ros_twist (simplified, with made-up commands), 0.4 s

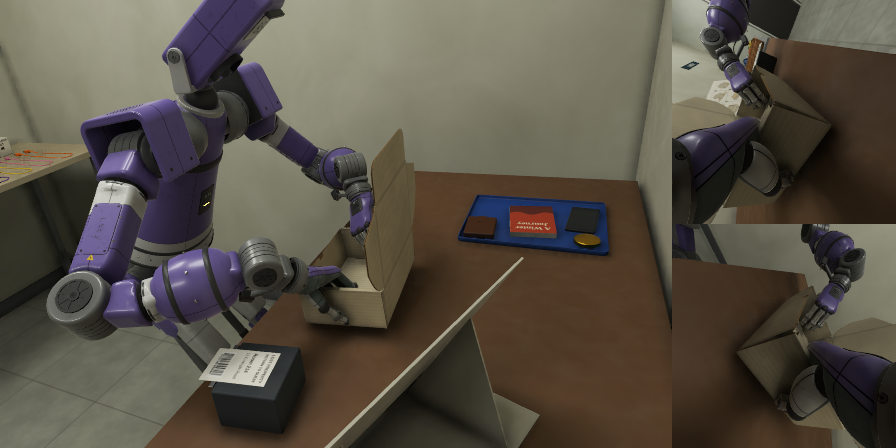R 468 -199 40, 56 -1 -83, 1 100 0, 4, tips 15 40 123, 21 59 124, 4 60 124, -12 60 121. L 465 61 41, 56 1 -83, -1 100 1, 4, tips 16 -39 123, 21 -58 125, 4 -58 124, -12 -59 121. Base. Camera 787 -903 611, -37 82 -43, 93 36 -11

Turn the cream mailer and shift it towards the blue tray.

right_twist: {linear: {x: 0.000, y: 0.000, z: 0.000}, angular: {x: 0.00, y: 0.00, z: 0.00}}
right_gripper: {position: 0.000}
right_thumb: {thumb_x: -0.002, thumb_y: -0.001, thumb_z: 0.003}
right_index: {index_x: 0.000, index_y: 0.000, index_z: 0.000}
right_middle: {middle_x: -0.001, middle_y: -0.003, middle_z: 0.000}
right_ring: {ring_x: 0.000, ring_y: 0.000, ring_z: 0.000}
left_twist: {linear: {x: 0.000, y: 0.000, z: 0.000}, angular: {x: 0.00, y: 0.00, z: 0.00}}
left_gripper: {position: 0.000}
left_thumb: {thumb_x: 0.001, thumb_y: 0.003, thumb_z: 0.002}
left_index: {index_x: 0.000, index_y: 0.000, index_z: 0.000}
left_middle: {middle_x: 0.000, middle_y: 0.000, middle_z: 0.000}
left_ring: {ring_x: 0.000, ring_y: 0.004, ring_z: -0.001}
cmd_vel: {linear: {x: 0.036, y: 0.120}, angular: {z: -0.163}}
